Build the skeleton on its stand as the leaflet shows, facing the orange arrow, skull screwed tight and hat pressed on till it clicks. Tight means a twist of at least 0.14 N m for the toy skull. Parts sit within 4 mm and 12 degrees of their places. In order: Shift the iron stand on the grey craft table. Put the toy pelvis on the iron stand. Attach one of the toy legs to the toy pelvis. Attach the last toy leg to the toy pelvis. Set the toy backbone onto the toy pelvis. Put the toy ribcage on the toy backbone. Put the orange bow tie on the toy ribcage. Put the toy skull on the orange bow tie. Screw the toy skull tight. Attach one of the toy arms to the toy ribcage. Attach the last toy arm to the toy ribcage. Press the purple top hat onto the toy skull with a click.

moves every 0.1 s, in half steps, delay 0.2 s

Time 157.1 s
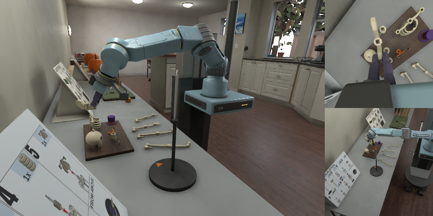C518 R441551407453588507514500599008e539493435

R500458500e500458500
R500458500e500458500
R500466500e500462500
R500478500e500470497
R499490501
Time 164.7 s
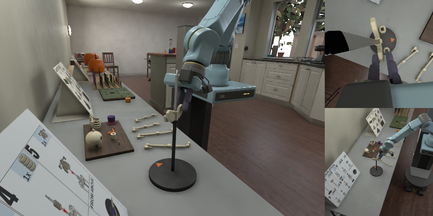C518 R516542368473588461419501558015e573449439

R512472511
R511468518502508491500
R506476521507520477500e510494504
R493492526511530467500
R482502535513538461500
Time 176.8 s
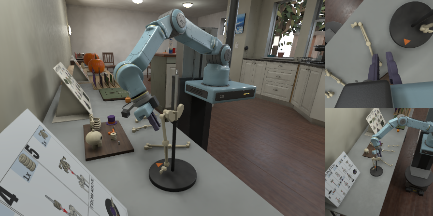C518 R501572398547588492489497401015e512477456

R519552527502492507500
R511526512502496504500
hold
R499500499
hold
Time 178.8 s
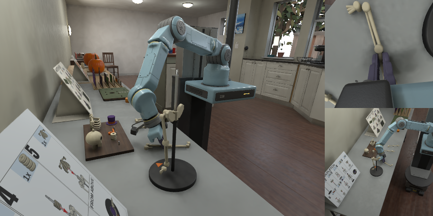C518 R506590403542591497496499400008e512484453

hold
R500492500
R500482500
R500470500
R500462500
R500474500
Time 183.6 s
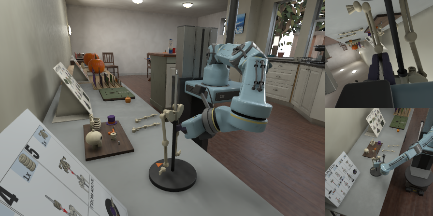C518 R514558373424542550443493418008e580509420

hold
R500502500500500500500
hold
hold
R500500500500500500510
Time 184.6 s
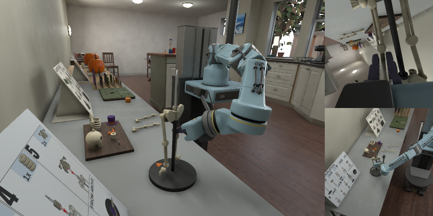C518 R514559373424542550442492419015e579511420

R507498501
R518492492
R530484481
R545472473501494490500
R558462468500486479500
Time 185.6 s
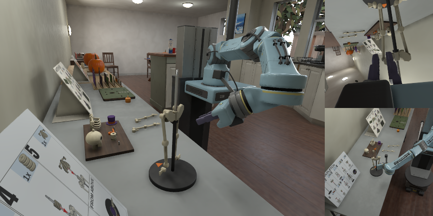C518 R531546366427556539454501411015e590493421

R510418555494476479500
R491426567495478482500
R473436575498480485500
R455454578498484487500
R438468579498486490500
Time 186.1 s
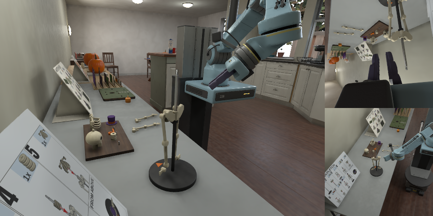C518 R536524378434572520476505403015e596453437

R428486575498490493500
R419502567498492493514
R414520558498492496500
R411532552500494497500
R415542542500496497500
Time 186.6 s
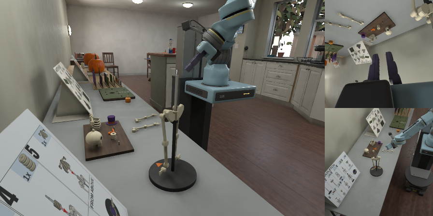C518 R519517398438578510489505401015e586434452

R413552535499496499500
R415560529499496499500
R421564523499496499500
R420570518497496497500
R422574516498496496500
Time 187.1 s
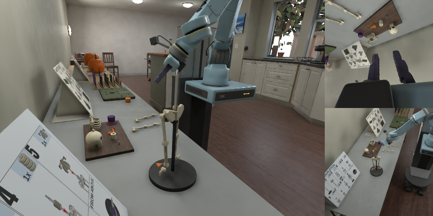C518 R496529409440579507494504400029e572437450

R426574512498494496500
R430578507497492497500
R431582506497492497500
R435586504497492497500
R438586504497490497500
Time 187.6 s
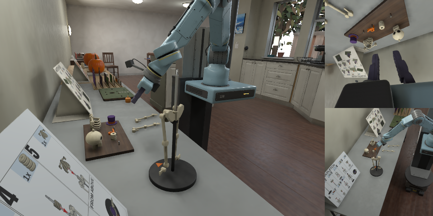C518 R475550413442581503499503400029e553451443

R442590502498490496500
R453582501498490496500
R469564502497492497500
R483538501497494497500
hold
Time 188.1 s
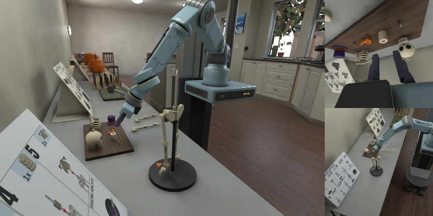C518 R459573414445583497507501400029e535470441

R499502499
hold
hold
R497506500
R494520498499502501500
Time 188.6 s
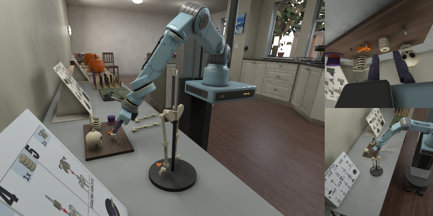C518 R456578414446584495510500400029e532473441

R493528496
R493528496
R493518496
R498512496
R500506494
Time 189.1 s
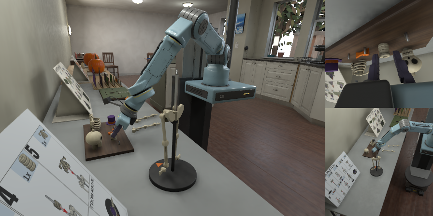C518 R455583414445584495509499400029e531478439

R500502497
hold
R500500500500500500471
R500500500
hold
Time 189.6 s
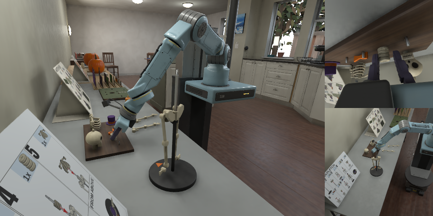C518 R454585413445584495509499400029e530480439

hold
hold
hold
R500498500
R500492500
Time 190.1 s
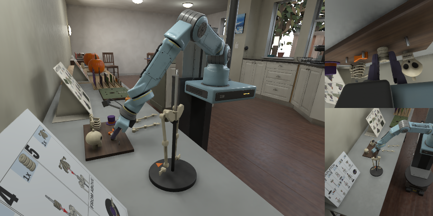C518 R454585413445584495509499400020e530480439

R500482500
R500468500
R500462500
R499476501
R499492501
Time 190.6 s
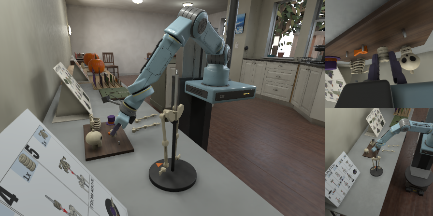C518 R454580413445583495509499400020e530477440

hold
hold
R503494497493512496500
R507488495484524491500
R509478492475534486500
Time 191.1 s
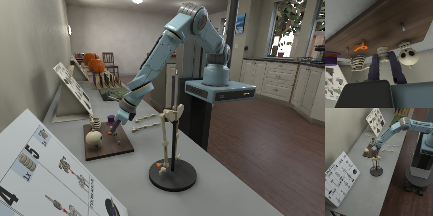C518 R454578413445584495508499400020e530474441

R513472488471544482500
R516468485469548481500
R519466482470548479500
R519466482473548479500
R520464480473550479500
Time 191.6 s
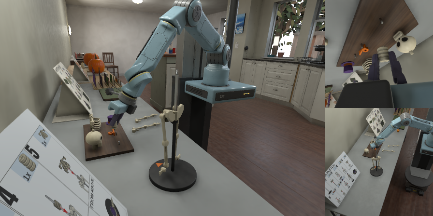C518 R458571410456589492469476408020e526467448

R523462480476550479500
R524462479479550479500
R524458476479552479500
R528456474480552477500
R528452474482550478500
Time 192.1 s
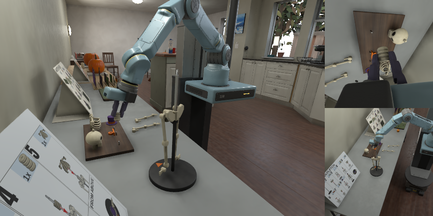C518 R464560405469594488426468441020e524460454

R529450470483550477500
R533446465484552475500e524482494
R536442465487552475500
R543436461490552475500
R544430456490552475500
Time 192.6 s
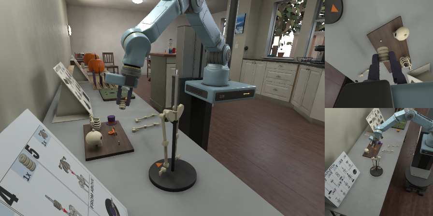C518 R472547396484597483402481489020e528454455

R548428452491552474500
R548428452493552475500
R548428452494554473500
R550434453497554473500
R544446459498552472500
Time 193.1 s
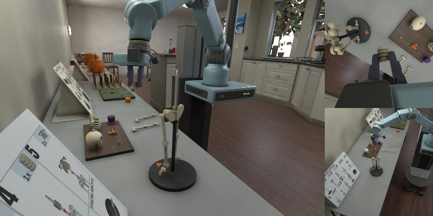C518 R485527384498598479408506539020e537450452

R541450459498552472500
R536456465501550472500
R536462465502550470500
R534468468504552471500
R531472471505552473500
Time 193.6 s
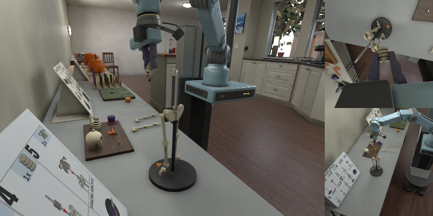C518 R497513373513596476442527577020e542451448

R528476474507550471500
R528478474508550470500
R526484477509550468500
R524490479511548470500
R520496480512548468500
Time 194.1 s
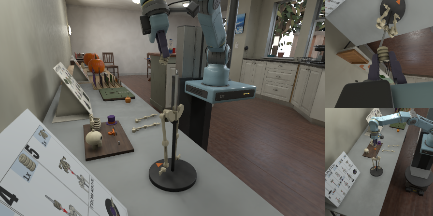C518 R506505365528592472499530596020e542457444

R519502482514548467500
R513508488515548468500
R509512492517544469500
R504510496514536475500
R501508499512526481500
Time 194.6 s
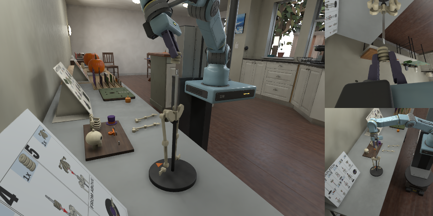C518 R510506361541586468547510588020e540463441

R500504500506514490500
hold
hold
hold
R500504500
R501510501
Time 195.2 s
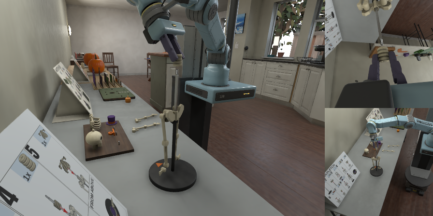C518 R510507361545584468558500581020e539465441

R501510501
R500506500
R499506499
R500508500
R500512500
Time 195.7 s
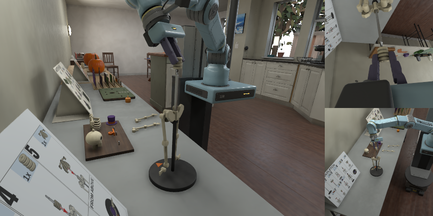C518 R510509361545584468558500581020e539465441

R500514500
R500514500
R500512500
R500510500
R500514500
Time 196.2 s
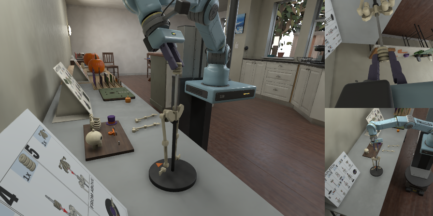C518 R510513361545584468558500581020e539465440

R500528500
R500542500
R500548500
R500546500
R500544500
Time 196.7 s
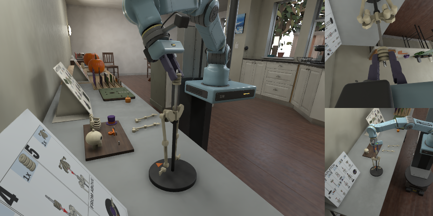C518 R510522361545584468558500581020e540467439

R499548501
R500548500
R500546500
R500532500
R500518500
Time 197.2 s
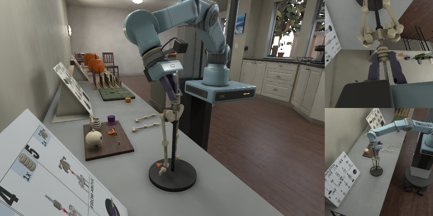C518 R510533361545584468558500581020e539471438

R500508500
R500506500
hold
hold
hold
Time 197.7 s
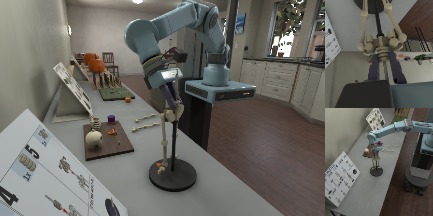C518 R510537361545583468558500581020e539473437

hold
R500502500500500500510
R500502500500500500507
hold
hold
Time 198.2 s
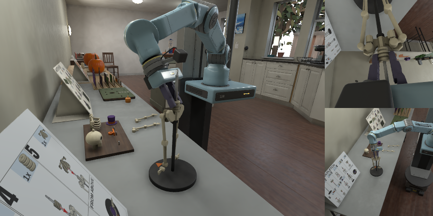C518 R510537361545583468558500581023e539473437

hold
R497498500
R494492500
R486480506
R478464513
R467450522
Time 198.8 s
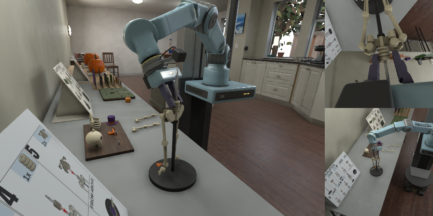C518 R509536361545583468558500581027e538473437

R459444531
R444446542
R435454552501502501500
R426468560506504502500
R423482563510504506500
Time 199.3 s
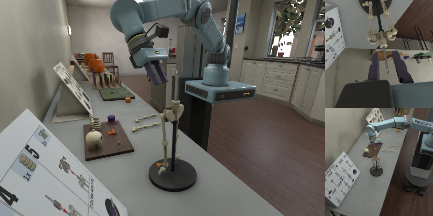C518 R498523370544584468558500581027e533468442

R419500564513508509500
R418512566518510510500
R422524567522512514500
R422534567525514517500
R425538564525516520500
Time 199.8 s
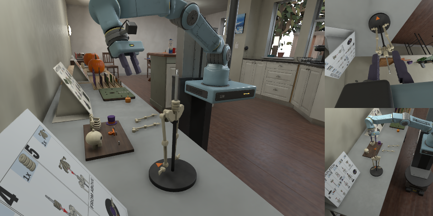C518 R476521387536590475564495577027e523469449

R423542566525520523495
R427548564525520523500
R429552562525520523500
R430558561524520524500
R433558558521518524500
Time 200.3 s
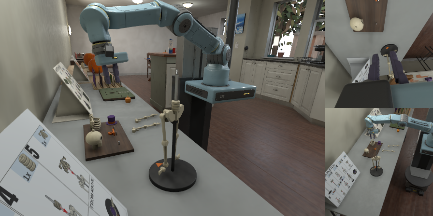C518 R456532405515599494577492563022e518474451

R437560556520516523500
R437564556518516522500
R439566553515514519500
R442568550512512519500
R445572550511512518500
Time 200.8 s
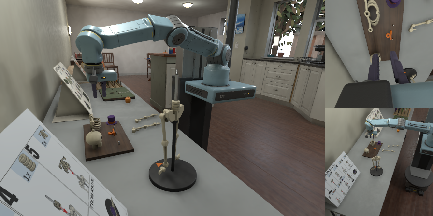C518 R438549421495599512588499548022e513485451

R449572546509510514500
R460560536506506511500
R472544526505504510500
R488522511
hold
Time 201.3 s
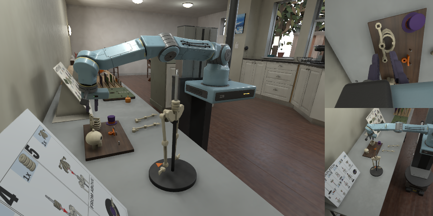C518 R424568434483596522591507540022e506502456

hold
hold
hold
R499510501
R500522503
R500528503
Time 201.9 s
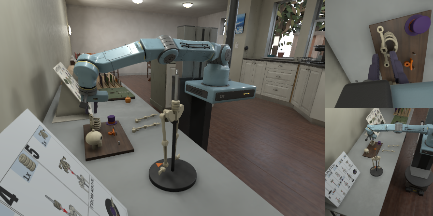C518 R424569434483596522591507540022e505503456

R500526503
R500518503
R501510501
hold
hold
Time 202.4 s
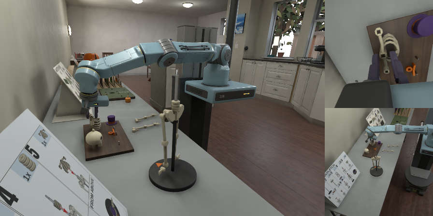C518 R424575435483596522591507540022e505507456

R500500500500500500478
hold
hold
hold
hold
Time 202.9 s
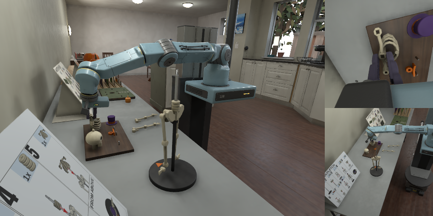C518 R424575435483596522591507540016e505507456

hold
R500498500
R501492501
R501482501
R503470500
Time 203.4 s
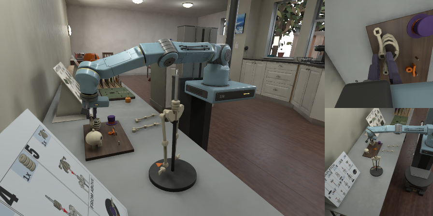C518 R424575435483596522591507540015e505507456

R501462501
R501474501
hold
R500500500
hold
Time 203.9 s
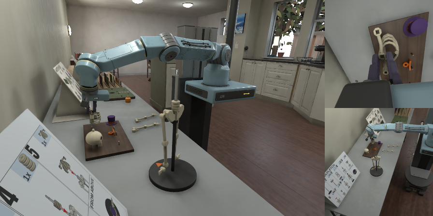C518 R424568435483596522591507540015e506501455

hold
hold
R503476497500486497500
R507448493498468493500
R519424485498454490500
R531418474496446489500
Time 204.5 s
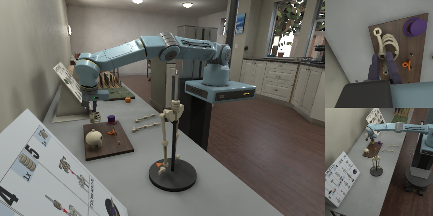C518 R425567435482596522590506544015e507499455

R543416461498442490500
R551418457498442490500e545420489
R558426450498444493500
R562430448497444495500
R566434446498446496500
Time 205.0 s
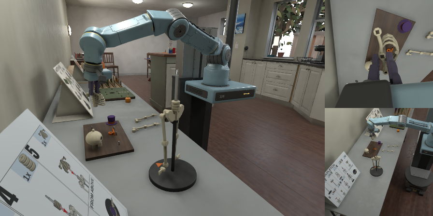C518 R434545427483598510557501582015e516476453

R569438443497450497500
R572442440497452497500
R572444440497454500500
R572446440497456500500
R573450442499458501500
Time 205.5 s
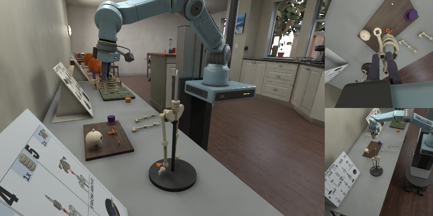C518 R452527412484599499511503599015e529458452

R574450440499460501500
R574450440499462501500
R576452439497464503500
R576454439497464503500
R578454439497464503500
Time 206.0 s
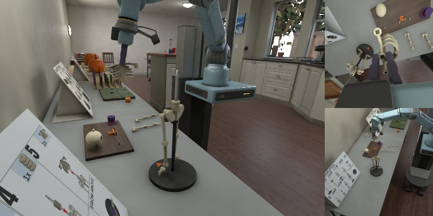C518 R472513395484598491472504596015e541447451

R577456440496466504500
R580460440498464506500
R578466439498464506500
R581474436498462506500
R580484437496462507500
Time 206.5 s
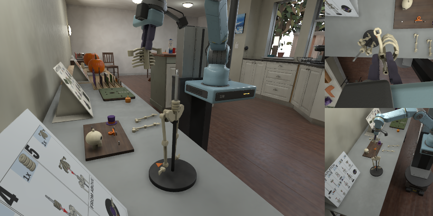C518 R495500377484597483438504579015e554442450

R566496446498470506500
R547504459499478504500
R521506479499488501500
R507502495
hold
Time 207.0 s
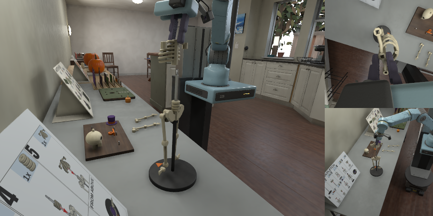C518 R512497363485596477420501559015e559444446

hold
R500504500
R500510500
R500510500
R500508500
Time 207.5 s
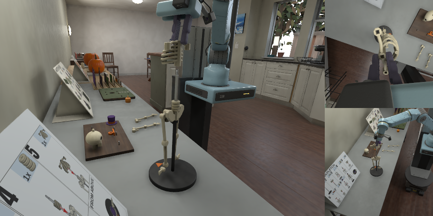C518 R513498363485596476419502558015e559444446

R500506500
R500508500
R500512500
R501514501
R500512500
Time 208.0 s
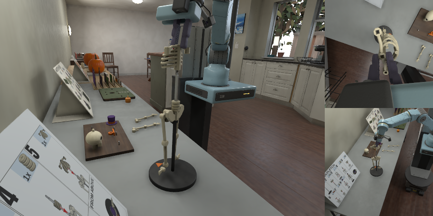C518 R513501363485596476419502558015e559444446

R500510500
R499512501
R500514500
R500524500
R500536500
